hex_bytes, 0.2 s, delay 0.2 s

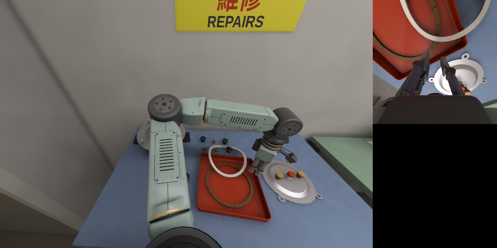R 299 473 306, 1 100 1, 63 -1 78, 26. Base. Camera 562, 0 61 79, 100 0 0

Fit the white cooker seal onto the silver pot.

94F7A08417FA7F7567C96800800800
